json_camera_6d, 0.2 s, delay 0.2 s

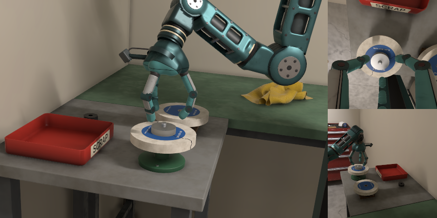R -2 5 988, -6 95 31, 59 -22 78, 69, tips 0 -43 152, 37 22 152, -37 22 152. Base. Camera 434, 6 -95 -31
{"arm": {"position": [-0.002, 0.005, 0.988], "rotation": [-0.808, -0.230, 0.542, 0.586, -0.218, 0.781], "gripper": 0.069, "thumb": [0.000, -0.043, 0.152], "index": [0.037, 0.022, 0.152], "middle": [-0.037, 0.022, 0.152]}, "base": [0.000, 0.000, 0.000]}

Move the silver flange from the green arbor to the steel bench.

{"arm": {"position": [0.001, 0.032, 0.991], "rotation": [-0.824, -0.222, 0.522, 0.564, -0.223, 0.795], "gripper": 0.070, "thumb": [0.000, -0.042, 0.152], "index": [0.038, 0.022, 0.152], "middle": [-0.037, 0.021, 0.152]}, "base": [0.000, 0.000, 0.000]}
